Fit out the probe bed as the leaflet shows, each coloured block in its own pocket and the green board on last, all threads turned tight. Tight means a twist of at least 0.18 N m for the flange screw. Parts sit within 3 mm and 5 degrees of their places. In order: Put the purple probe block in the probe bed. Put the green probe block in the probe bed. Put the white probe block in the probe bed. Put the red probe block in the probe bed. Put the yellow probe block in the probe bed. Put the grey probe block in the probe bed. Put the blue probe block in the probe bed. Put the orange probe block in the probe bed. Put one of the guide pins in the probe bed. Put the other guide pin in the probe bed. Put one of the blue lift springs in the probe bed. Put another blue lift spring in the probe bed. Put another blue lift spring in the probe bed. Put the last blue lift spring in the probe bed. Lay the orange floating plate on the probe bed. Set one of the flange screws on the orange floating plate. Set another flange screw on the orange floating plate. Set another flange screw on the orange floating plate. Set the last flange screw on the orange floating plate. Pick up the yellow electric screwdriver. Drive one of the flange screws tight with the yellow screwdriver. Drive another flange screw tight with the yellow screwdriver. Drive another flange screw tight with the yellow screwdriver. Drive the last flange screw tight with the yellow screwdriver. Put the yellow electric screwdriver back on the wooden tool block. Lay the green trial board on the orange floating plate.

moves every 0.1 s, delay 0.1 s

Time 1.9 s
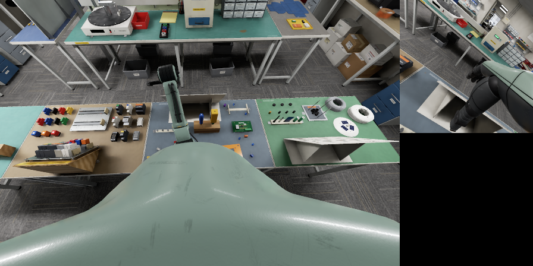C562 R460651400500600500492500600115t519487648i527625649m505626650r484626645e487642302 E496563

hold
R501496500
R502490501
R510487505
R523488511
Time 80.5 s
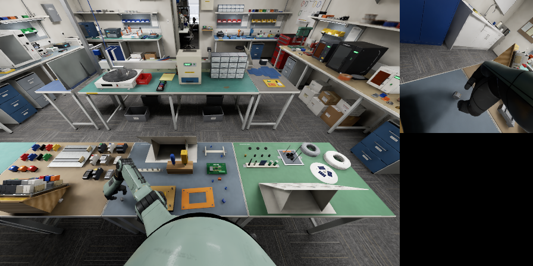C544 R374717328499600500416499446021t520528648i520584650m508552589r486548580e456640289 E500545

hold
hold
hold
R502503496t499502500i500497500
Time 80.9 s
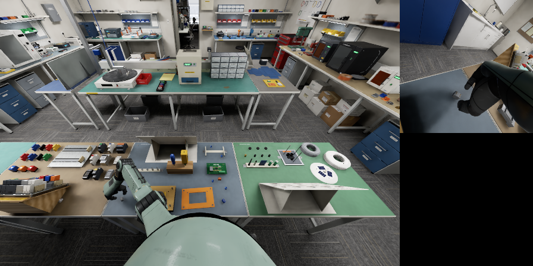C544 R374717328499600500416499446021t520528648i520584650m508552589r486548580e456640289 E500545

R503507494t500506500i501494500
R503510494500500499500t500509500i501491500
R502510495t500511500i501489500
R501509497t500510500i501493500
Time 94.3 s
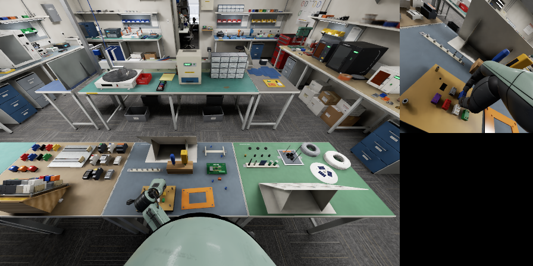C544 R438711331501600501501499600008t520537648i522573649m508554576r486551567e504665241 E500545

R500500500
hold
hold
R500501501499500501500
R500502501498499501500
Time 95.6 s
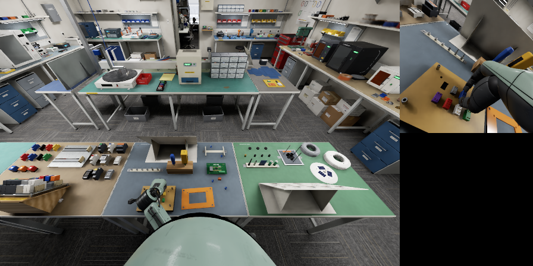C544 R438714331500600498500502600007t520537648i521574650m508554576r486551567e503665241 E500545

Rt500499500i500500499
R500501501i500500499
Rt500498500i500500499
R500501501t500498500i500501500
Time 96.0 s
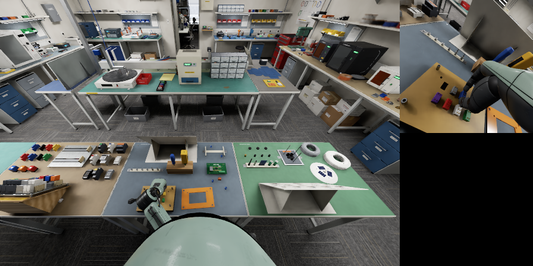C544 R438714332500600498500502600009t520536648i521575649m508554576r486551567e503665242 E500545

R500500502t500496500i500503500
R501499503t500492500i499507500m500499503r500499503
R501496503t500488500i499511501m500500505r500498507
R501491503500501500500t500487500i499509501m500500507r500497508
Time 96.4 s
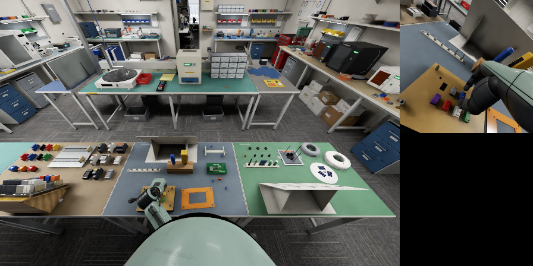C544 R438713333500600498501502600021t520528648i520584650m508553579r486550572e503665242 E500545

R504484502500503500500t499488500m500500507r500498508
R510480503500506500500t499492500i499502500m500500507
R523482506500512500500t499500500m500499506r500500503
R534487508500517500500t500504501r500500502
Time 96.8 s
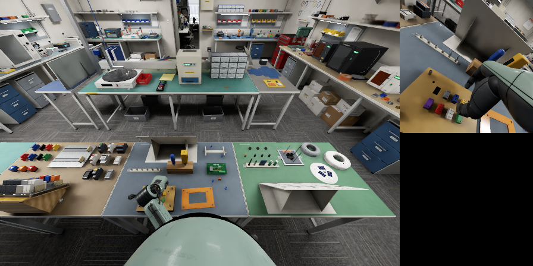C544 R444706335499600499511502599032t519519648i520588650m508553587r486548578e502665243 E500545

R539492510500518499500t500505501m500500502
R540496510500519499500t500504500
R541498510500519499500m500500501
R541499510500518499500
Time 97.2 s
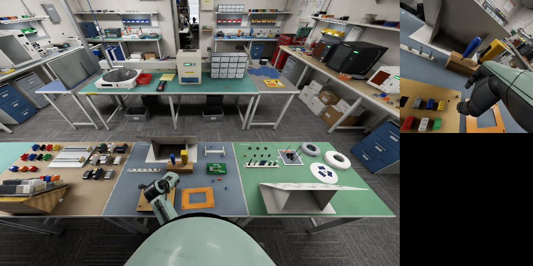C544 R461703339499600498539502592027t519524649i519588650m508552589r486548580e503665242 E500545

R541500510501519499500
R541500510501519499500
R541500510500519499500
R541501510500519499500
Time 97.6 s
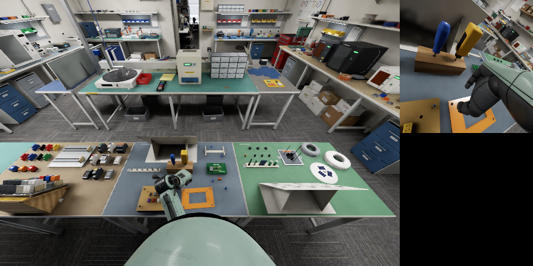C544 R482703344498600499566502575026t519525648i519588650m508552589r486548580e502665243 E500545

R541501511500518499500
R541500510500518498500
R541500510500519498500
R541501510500519499500
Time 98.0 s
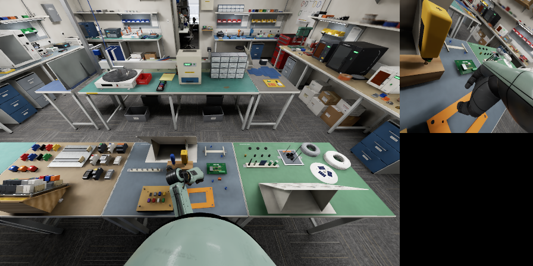C544 R500703349498600500585502553026t519525648i519588650m508552589r486548580e501665248 E500545

R541502510500519499500
R541503511501519498500
R541504510500518498500
R540506510500518499500
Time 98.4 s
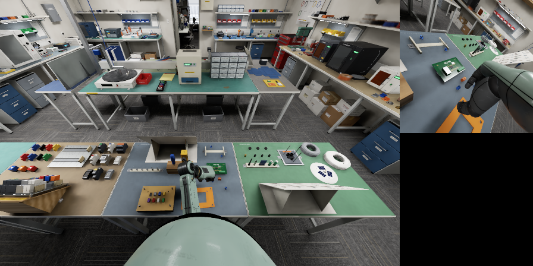C544 R518705353499600500596501527026t519525648i519588650m508552589r486548580e501664256 E500545

R540508510500519499500
R539511510500519499500
R535516509500518499500
R529520507500516499500
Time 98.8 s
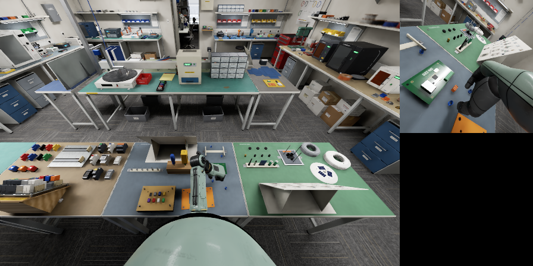C544 R534711357499600500600501499026t519525648i519588650m508552589r486548580e503662266 E500545

R518519505501512498500
R508516502501507499500
R502510500500503499500
R500504500
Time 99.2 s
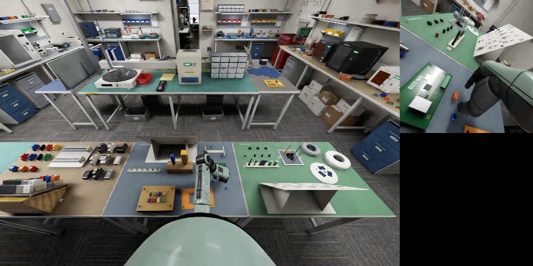C544 R538717358500600500599500490026t519525648i519588650m508552589r486548580e504661271 E500545

hold
hold
hold
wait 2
R501503504t500503500i500496500
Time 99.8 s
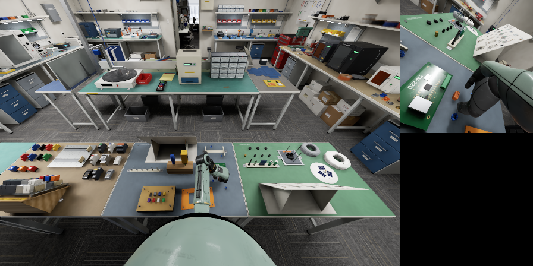C544 R538717359500600500599500490026t519525648i519588650m508552589r486548580e504661271 E500545

R501507507500499501500t500506500i501492500
R501509508t500509500i501489500
R501510506t500511500i501489500
R501509503t500509500i501494500
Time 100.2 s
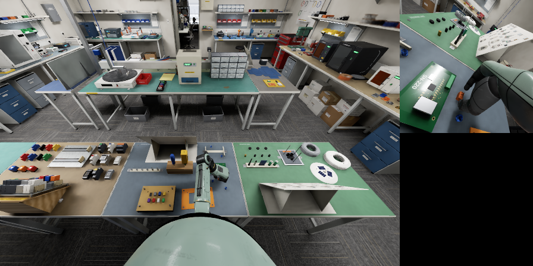C544 R538721362499600500600501491010t519535649i521576650m508552589r486548580e504660274 E500545

R500507501t500503500i500496500
Rt500498500
R500501500t501502499i501494498m500500499r500500499
Rt501507498i502491497m500500496r500500497
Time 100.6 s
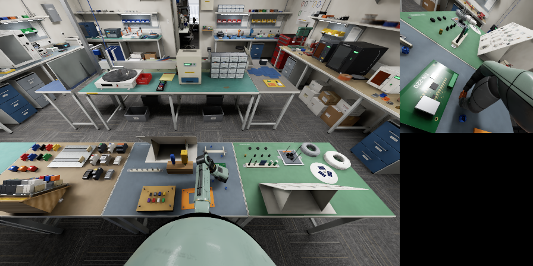C544 R538723362500600500600500491008t520535649i521573650m508552589r486548579e504659274 E500545

R499500500t501510497i502490497r500500496
Ri501492498m500500496
R500499500500499500500m500500496r500500496
R500495500i501491497m500500496
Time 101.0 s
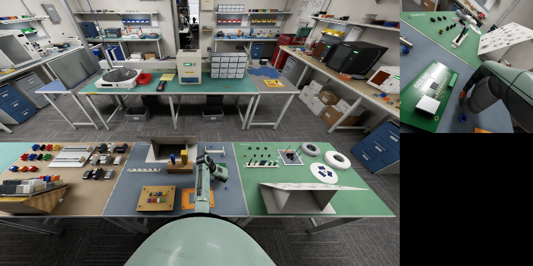C544 R538723362500600500600500491007t520537648i521573650m508552584r486548575e504660274 E500545

R499489500500498500500t501508498m500500496r500500497
R494481500500495500500m500500496r500501497
R488476499500491500500
R477474498500487500500t501509498i501491498m500500496r500501497
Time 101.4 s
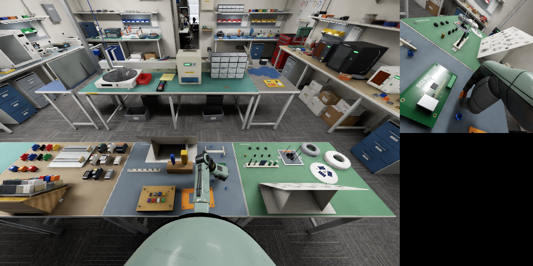C544 R534713362500600501600500502007t520537648i521573650m508552579r486549571e504660271 E500545

R466475498499484500500
R457479498499483499500m500501498r500501498
R452485498500482500500
R449491497500481501500m500501499r500502498
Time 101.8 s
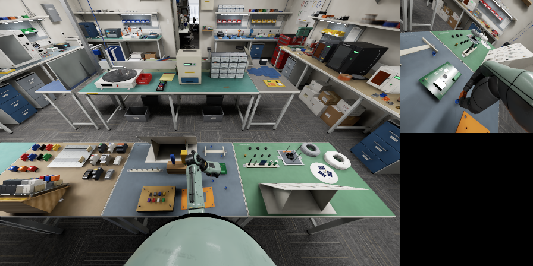C544 R515705360500600500596499529007t520537648i521573650m508553576r486550569e500662264 E500545

R448494497500481501500
R448496497500482500500
R448498498500482500500
R448500498499481501500
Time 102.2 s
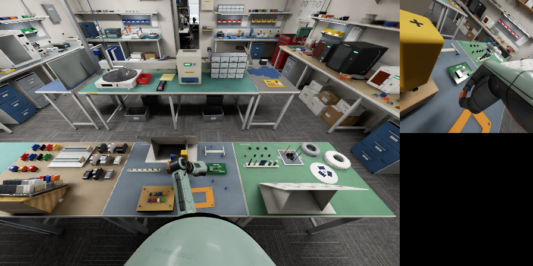C544 R494703359501600501586498551008t520537648i521573650m508554576r486551567e497663260 E500545

R448501496499481501500
R448501495500482501500
R448500494500482501500
R448500492500481501500
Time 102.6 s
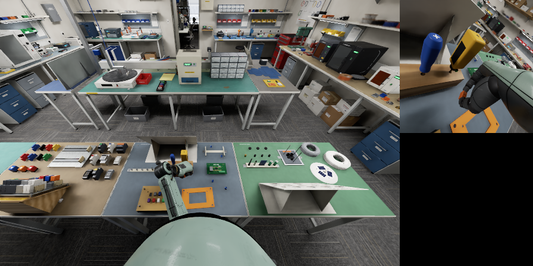C544 R468703356502600501565498576008t520537648i521573650m508554576r486551567e494663258 E500545

R448501491500481502500
R449501488500481502500
R451501485500482501500
R452501480500482501500
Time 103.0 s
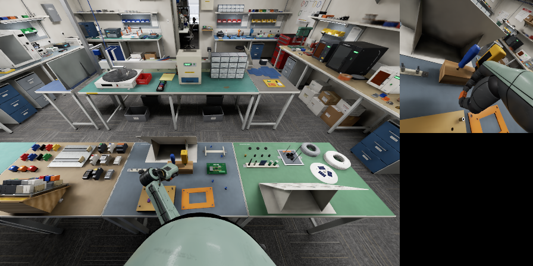C544 R446703350501600501542498591008t520537648i521573650m508554576r486551567e492663256 E500545

R454501476500481501500
R459501470499481501500
R463503466499482501500
R468509467500483501500
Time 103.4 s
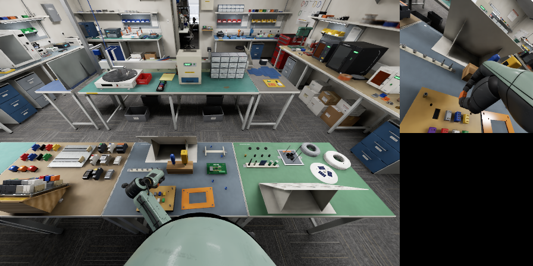C544 R429704337501600501515498599008t520537648i521573650m508554576r486551567e492664251 E500545

R475515473500485501500
R485517484499490501500
R494516493499495501500
R498510498i502490497
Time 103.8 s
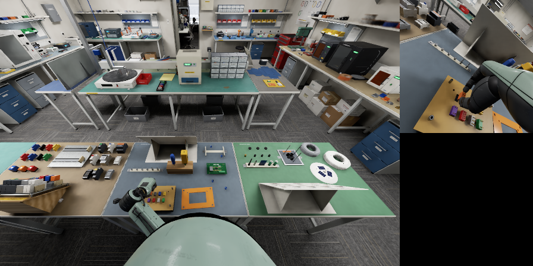C544 R423710331500600501502499600000t520543646i522566648m508554576r486551567e495664248 E500545

R500505500t500503500
Rt499493503i499509503m499499514r500497512
Rt499493502i498508502
Rt499495502i498508502
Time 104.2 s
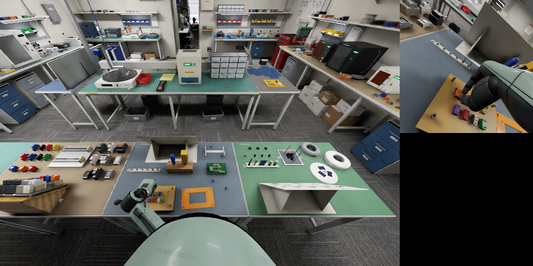C544 R423711331500600501502499600003t520539648i521571650m508552588r486548578e495664248 E500545

Ri499504501
Ri500502500r500500501
hold
R500498500t500498500i500502500
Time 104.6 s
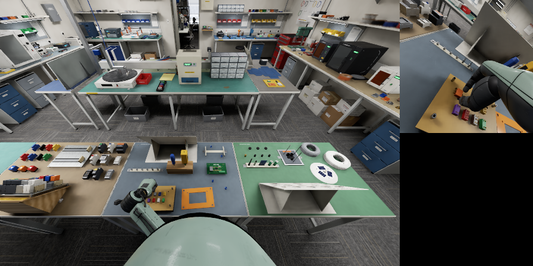C544 R423711331500600501502499600005t519539649i521573650m508553590r486548579e495664248 E500545

R500494500t500495499i499506500
R499490500500500499500t500491499i498509500
R497486500500500497500t500492500i499508500
R495487501500500494500
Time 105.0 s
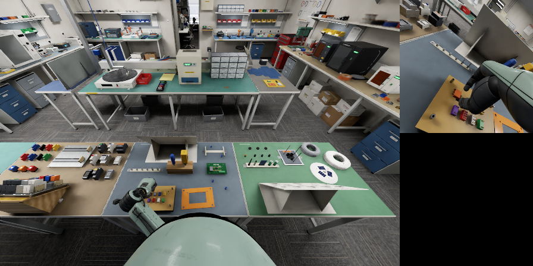C544 R423707330502600501502499600016t519531648i520581650m508553590r486548580e493664249 E500545

R492492502499500488500
R489497502499500484500
R488499502499500483500
R488500501499500483500
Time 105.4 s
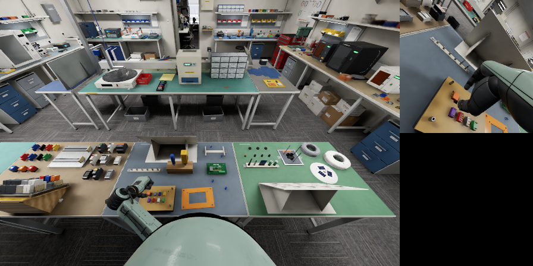C544 R419705331523597500502499600019t519529649i520583650m508553590r486548580e482662255 E500545

R489501501499501483500
R489502501499500483500
R489503501499500484500
R490505501499500484500
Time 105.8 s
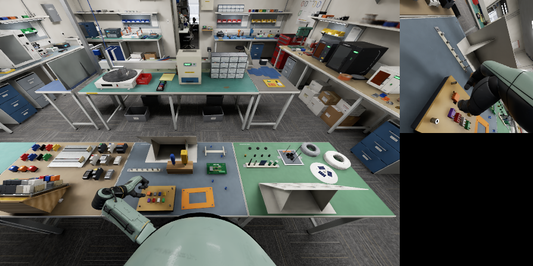C544 R415706332550586499502500600019t519529649i520583650m508553590r486548580e467656261 E500545

R491507501499500483500
R493508501500500484500
R495508501500500486500
R496508500499500487500
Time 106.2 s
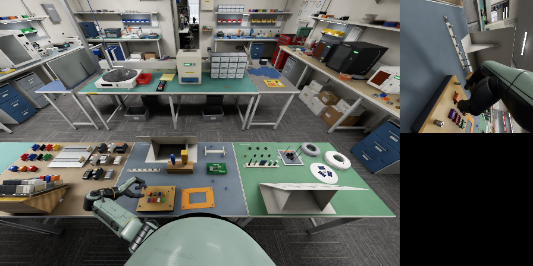C544 R413709332570572498503500600019t519529649i520583650m508553590r486548580e453649265 E500545

R497508500499500489500
R499507500500500492500
R500504500
hold
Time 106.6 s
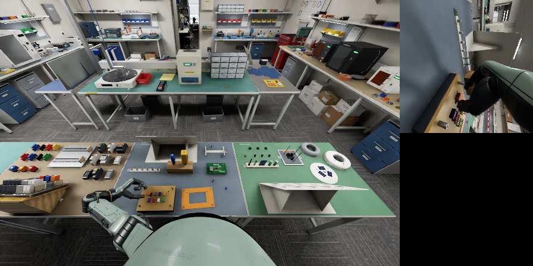C544 R413711332577564498503500600019t519529649i520583650m508553590r486548580e445642268 E500545

R500500500
hold
hold
R503503499
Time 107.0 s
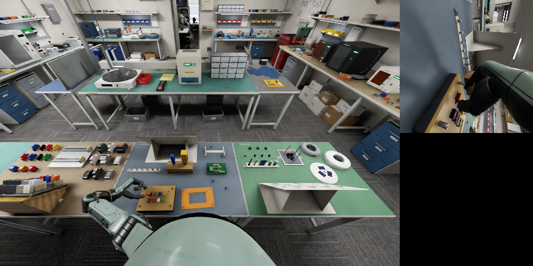C544 R413711332576565498503500600019t519529649i520583650m508553590r486548580e445642268 E500545

R507506499
R508507499499500500500
R507506499
R506506499
